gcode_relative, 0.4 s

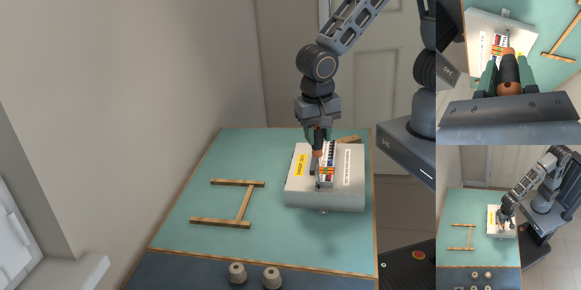R 418 26 232, 0 -5 -100, 100 -6 0, 31. Base. Camera 755 797 703, -10 -87 -49, -97 20 -16

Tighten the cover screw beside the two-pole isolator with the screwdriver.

G91 G1 X-5.9 Y-3.2 Z0.2 A0.3 B-0.4 C49.0 S22.0
